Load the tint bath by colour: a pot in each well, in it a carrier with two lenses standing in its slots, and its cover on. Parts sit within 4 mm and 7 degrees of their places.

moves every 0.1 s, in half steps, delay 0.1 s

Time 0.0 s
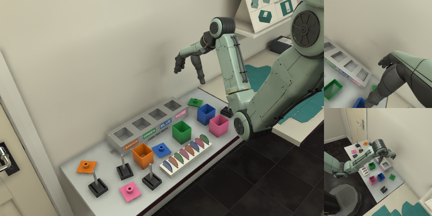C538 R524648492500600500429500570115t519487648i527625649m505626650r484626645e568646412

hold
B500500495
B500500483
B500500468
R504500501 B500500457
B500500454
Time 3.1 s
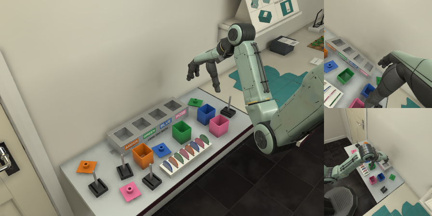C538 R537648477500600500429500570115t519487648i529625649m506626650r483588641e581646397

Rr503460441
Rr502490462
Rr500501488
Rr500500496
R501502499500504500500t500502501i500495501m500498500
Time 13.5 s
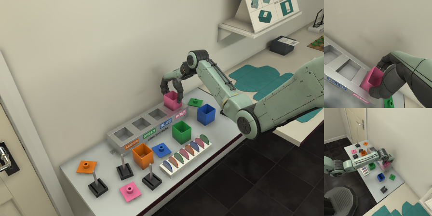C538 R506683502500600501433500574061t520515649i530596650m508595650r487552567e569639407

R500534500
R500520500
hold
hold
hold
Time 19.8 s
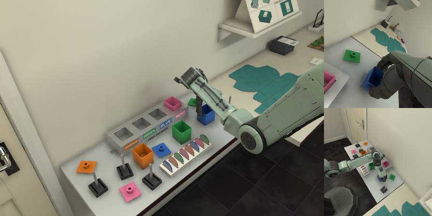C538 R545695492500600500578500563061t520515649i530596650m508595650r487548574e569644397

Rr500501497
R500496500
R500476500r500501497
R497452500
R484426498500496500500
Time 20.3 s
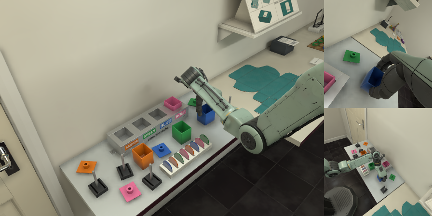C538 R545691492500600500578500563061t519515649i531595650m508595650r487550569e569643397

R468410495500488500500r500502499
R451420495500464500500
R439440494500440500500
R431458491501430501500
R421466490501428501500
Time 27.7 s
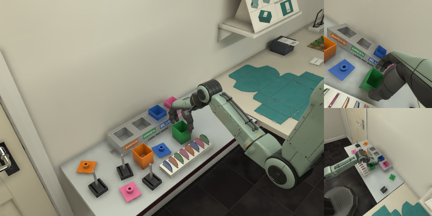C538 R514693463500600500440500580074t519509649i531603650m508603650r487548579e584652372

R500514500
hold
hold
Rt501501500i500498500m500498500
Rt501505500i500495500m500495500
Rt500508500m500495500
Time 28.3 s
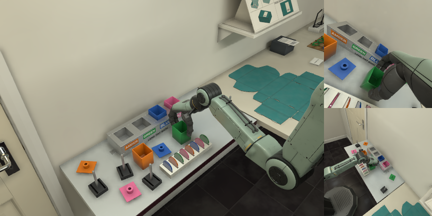C538 R514695463500600500440500580071t519511649i531600650m508600650r487548579e584652372

Rt500504500i500495500m500495500
Rt500504500i500495500m500495500
Rt500501500i500499500m500499500
Rt500507499i499498500m500498499r500500498
Rt501513499i499496500m500496499r500500496
Rt501513499m500494499
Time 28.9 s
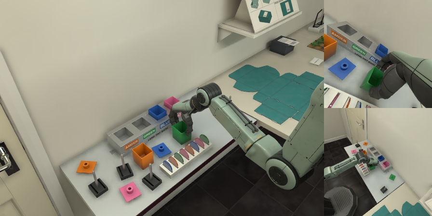C538 R514695463500600500440500580063t519515649i531597650m508597650r487548578e584652372

Rt501513499i500492499m500492499r500500496
Rr500500497
Rr500500497
Rr500501497
R500496500
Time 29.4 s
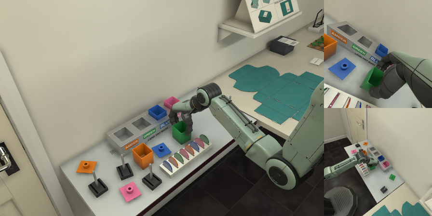C538 R514695463500600500440500580061t520516649i531596650m508596650r487548572e584652372

R500476500r500501497
R497452500
R483422502501498499500r500501498
R464404506
R433412511501496499500r500502499
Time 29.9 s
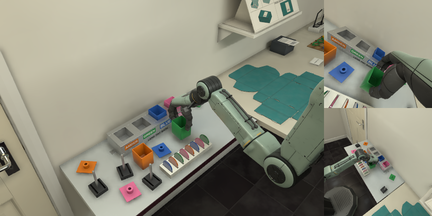C538 R512682463500600501440500580061t520516649i531596650m508596650r487550569e580651377

R406434515503494500500
R388458519503494500500
R381480517504494499500
R384502517506492500500
R394522516504492502500
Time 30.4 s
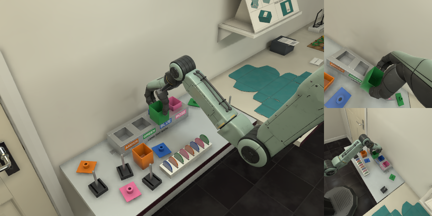C538 R484669468502600503436498577061t520516649i531596650m508596650r487552568e561643390

R426536510
R463540505
R489526503
hold
hold
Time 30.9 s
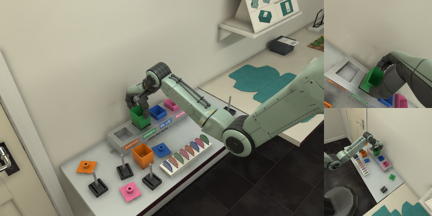C538 R470676470501600505434497575061t520516649i531596650m508596650r487552568e556641392

hold
hold
hold
R500500500
hold
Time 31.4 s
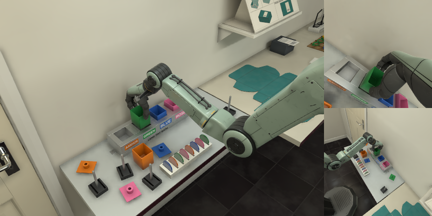C538 R470677470501600505434497575061t520516649i531596650m508596650r487552568e556641392

hold
R499506501501500499500
R499510501503500497500
R499508501
R500504500
R500502497
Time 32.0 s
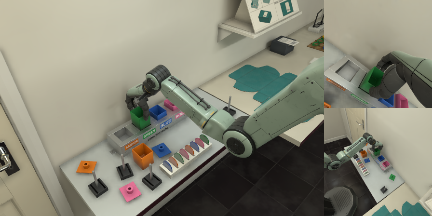C538 R470678470502600506434497575061t520516649i531596650m508596650r487552568e556641392

R500504497497500500500
R501508501493500501500
R501514507491500503500
R501526507
R501534504497500500500
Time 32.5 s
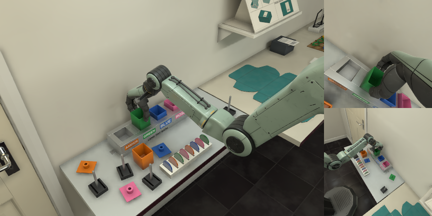C538 R470681470501600502434499575061t520516649i531596650m508596650r487552568e556640393

R501538501
R500534500
R500522500
hold
hold
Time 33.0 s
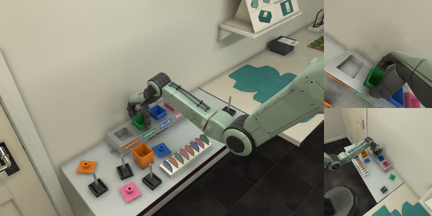C538 R470689471501600501434500575061t520516649i531596650m508596650r487552568e556641393

hold
R500500500t500507500i500497500m500497500
R500502500t500499500i500499500m500499500
Ri500501500m500501500
hold
Rt501500500i500501500m500501500
Rt500499500i500502500m500501500
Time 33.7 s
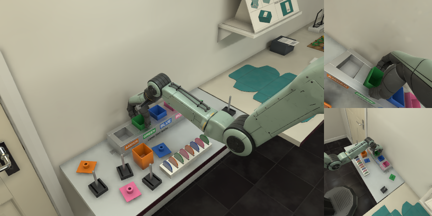C538 R470690471501600501434500575065t520514649i531597650m508598650r487552568e556641393

R500498500i500502500m500502500
R500480500t500496500i500505500m500505500r500499502
R500456497r500498506
R500424494r500497508
R500406483r500498508
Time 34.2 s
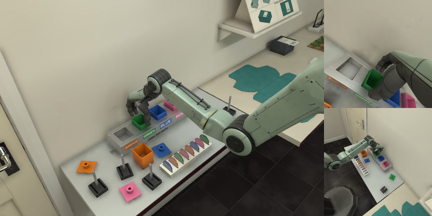C538 R470680470501600501434500575074t520510649i531603650m508602650r487549574e556640393

R505432448r500499505
R509478411r500500503
R511516390
R511536387500502500500r500500501
R511546393499502501500
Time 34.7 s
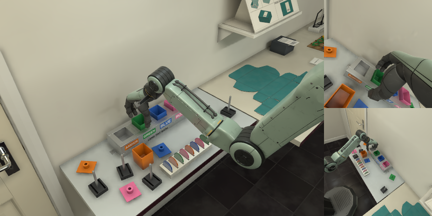C538 R473675447501600502434499575074t520509649i531603650m508603650r487549579e562646381

R509548400
R509544425
R507538455
R502524479
hold
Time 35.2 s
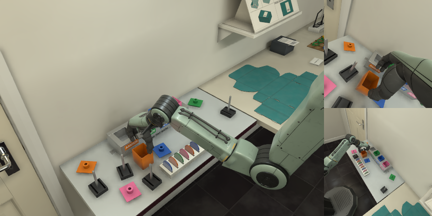C538 R474686430500600501435499576075t520509649i531603650m508603650r487548580e571650371

hold
hold
hold
hold
hold
R500510500
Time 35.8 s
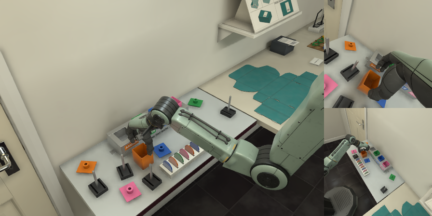C538 R474686430500600501434500576075t520509649i531603650m508603650r487548580e571650371

R500520500
R499528501
R499530501499500501500
R500528500
R501524499
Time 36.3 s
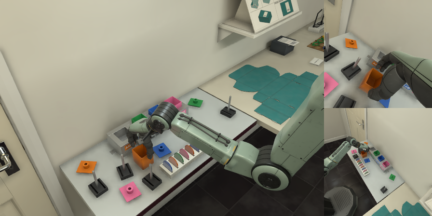C538 R474693430500600500434500576075t520509649i531603650m508603650r487548580e572651371

R499514499
hold
hold
hold
Rt500503500i499496500m500496500
Rt500507500i499495500m500495500
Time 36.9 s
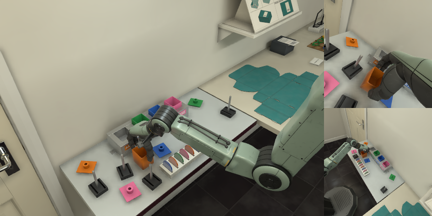C538 R474694430500600500434500576073t520510649i531602650m508602650r487548580e573651370

Rt499504500i500495500m500495500
Rt499504500i500495500m500494500
Rt500504500i500495500
Ri500499500m500498499
Rt501509499i500498499m500497498r500500497
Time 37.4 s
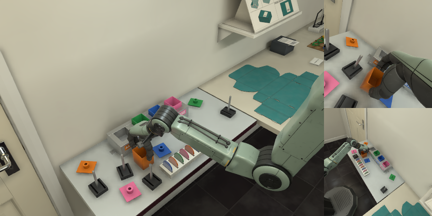C538 R474694430500600500434500576063t519514649i531596650m508596650r487548580e573651370

Rt501513498i500496499m500495498r500500496
Rt501512499
Rt500513499i499493500m500492499r500500497
Rr500500497
Rr500500497
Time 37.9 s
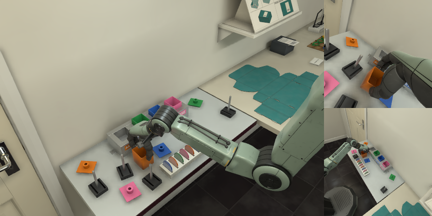C538 R474694430500600500434500576061t520516649i530596650m508596650r487549574e573651370

Rr500501497
R500488500r500501497
R500468500
R493442510r500501497
R480418522
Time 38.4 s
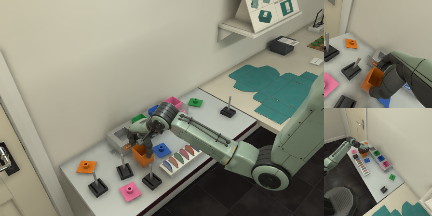C538 R473688431500600500434500576061t520515649i530596650m508596650r487550570e571650371

R462414542501498499500
R443432562503498497500r500502499
R432458576504500499500
R427486580506500500500
R439508566506498500500
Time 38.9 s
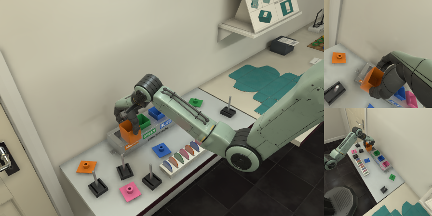C538 R458673448501600503434498575061t520515649i530596650m508596650r487552567e552641384

R461520543
R481520521
R496512507
hold
hold
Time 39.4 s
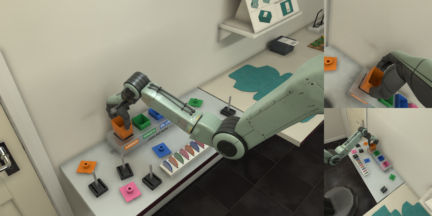C538 R452676454501600504433497574061t520515649i530596650m508596650r487552567e547638388

hold
hold
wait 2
R499506501501502501500
R497512500
R499510499
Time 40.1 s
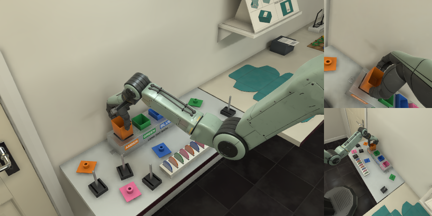C538 R452677454500600505434496575061t520515649i530596650m508596650r487552567e547638388

R500504500499500501500
R501502499
R500502497497500500500
R500508503494500500500
R501516507491500503500
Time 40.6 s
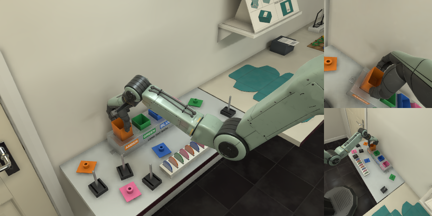C538 R452679454499600503434497575061t519515649i530596650m508596650r487552567e547638388

R500526506
R500534503
R501536501
R501534501
R499522501500500500500
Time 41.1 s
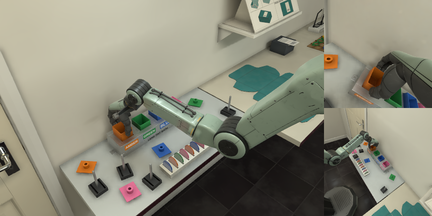C538 R452687455498600500434499575061t519515649i530596650m508596650r487552567e548638389

hold
hold
hold
R500500500t501510499i500496499m500495499
R500502500t500503500i500499500m500498500
Rt500499500i500501500m500501500
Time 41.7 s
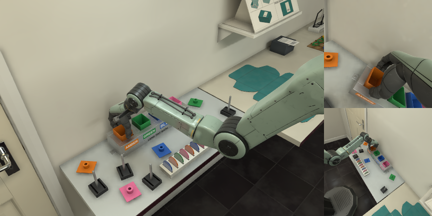C538 R452689455499600499434500575062t519515649i530596650m508595650r487552567e548638389

hold
Ri500501500m500501500
Rt500499500i500501500m500501500
R500498500t500497500i500503500m500503500
R500478500t500496500i500504500m500503500
R503452500t500498500m500503500r500499502
R511422500r500497507
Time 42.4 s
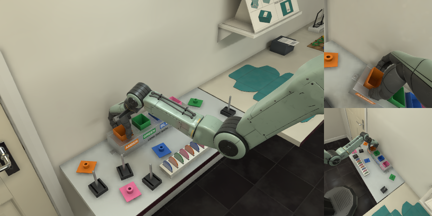C538 R452686455498600500434499575071t519510649i531600650m508600650r487552568e548638389

R527404499t500501500r500497508
R561428497499504499500r500498508
R599470497499508499500
R620506496499508499500r500500503
R623522496500506497500
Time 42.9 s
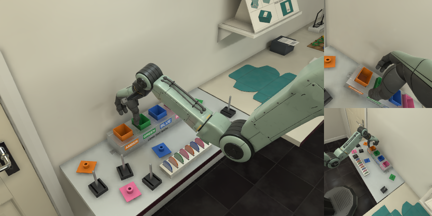C538 R468670455498600500437499578071t519511649i531601650m508601650r487548578e559644385

R623532496500506497500r500500501
R623534496500508497500
R623532496500508497500
R623532496499508499500
R623532496499506499500
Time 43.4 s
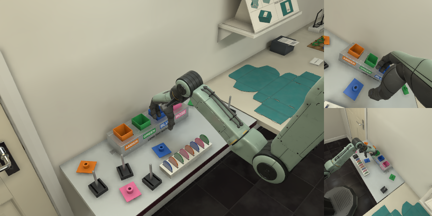C538 R502678453499600501442499582071t519511649i531601650m508601650r487549579e582652372

R620532496500506497500
R618534496500508497500
R612534496500508497500
R585534496500506497500
R552532500
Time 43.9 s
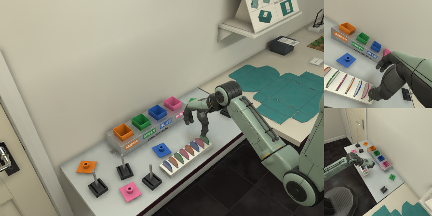C538 R534687452499600500448499585071t519511649i531601650m508601650r487549579e595653355

R525520501
hold
hold
R499500499
hold
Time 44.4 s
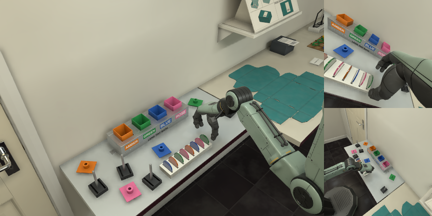C538 R539690452500600500448500585071t519511649i531601650m508601650r487549579e595653354

hold
hold
R500512500t500503500i500497500m500497500
R500526500t500502500i500499500m500499500
R500534500t500506500i500497500m500497500r500500499
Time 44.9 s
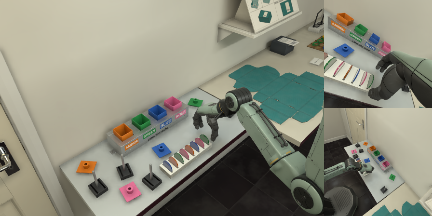C538 R539693452500600500448500585068t519513649i531599650m508599650r487549579e596653353

R501538499500502500500t500502500i500497500r500500501
R500534500t500503500i500498500r500500501
R500528500t500507499i500496500m500496499r500500498
R503516500t500501500i500499500m500499500r499500500
Rt500498500r500500501
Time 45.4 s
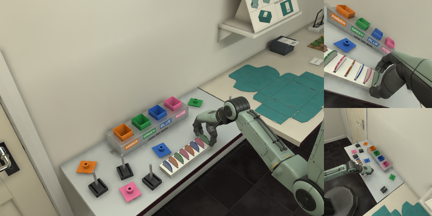C538 R539701452500600500449500586057t520519648i530595650m508596649r486549578e596653352

R500500500i500501500r500500501
hold
Rt500502500i500498500m500498500
Rt500506500i500495500m500495500
Rt500509500i500492500m500491500
Rt500511500i500490500m500490500
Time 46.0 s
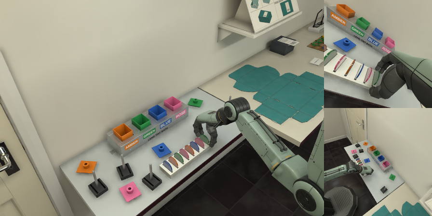C538 R539701452500600500449500586054t519520649i531593650m508593650r486549580e596653352

Rt500502500i500499500m500499500
Rt501504499i500498499m500500499r500500498
Rt501508499i499496499m500499499r500500496
Rt501508499
Rt501509499i499493500m500496500r500500496
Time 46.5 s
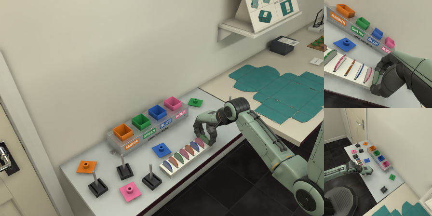C538 R539701452500600500449500586045t519525648i531590650m508587649r487549577e596653352

Ri500492499r500500497
Ri500491499m500497500r500500497
Rt501509499i499490499r500501497
hold
R500496500m500499499r500501497
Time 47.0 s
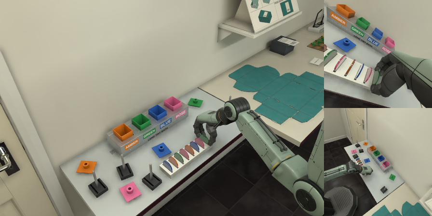C538 R539701452500600500449500586042t519526649i531590650m508582649r486549572e596653352

R500478500
R500456500t502510498r500501497
R500424500
R497400500
R485390495
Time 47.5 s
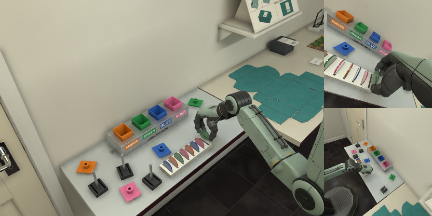C538 R539688452500600501449499586041t519526648i531590651m508581648r486551568e595653354

R469394488
R443418475499504499500
R419446464499510499500
R406466460499510501500
R401480457499508501500
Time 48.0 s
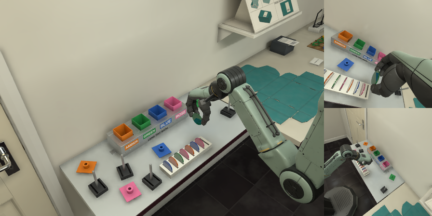C538 R525666446501600501453500588041t519526648i531590651m508581648r486551568e588653364

R398486457500508500500
R394486455500510500500
R392486454500510503500
R391486452500508503500t503509499i499490498r500501500
R391486452500508500500
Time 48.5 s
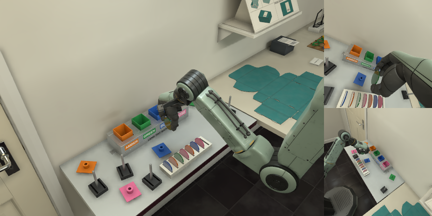C538 R496662433500600501462499592041t519526648i531590651m508581648r486551568e572651371

R391484452500510500500
R392486454499510501500
R392488454500510503500
R399508455501508501500
R412540460500508500500
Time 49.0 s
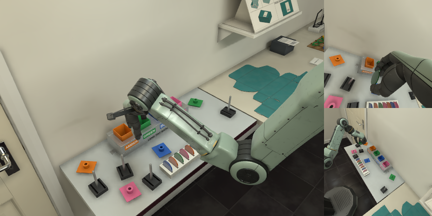C538 R465659420500600502471498596041t520525649i531589650m508581648r486552568e549643371

R438576473
R472602488
R494616497500500503500
R504616502
R506598503
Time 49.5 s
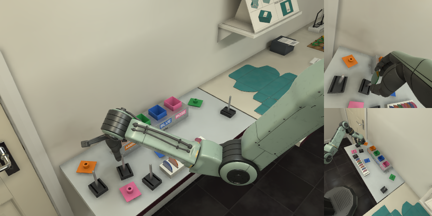C538 R454683415501600502474499597041t520525649i531589650m508581648r486552568e549643369

R503570503
R504542502
R504518502
hold
hold
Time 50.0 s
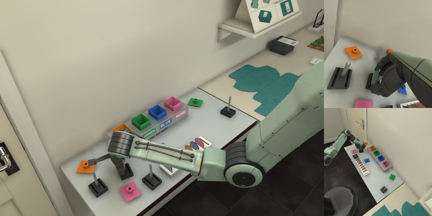C538 R454697415500600502474498597041t520525649i531589650m508581648r486552568e550644368

hold
hold
hold
R501502499503500500500
R501506499503502500500
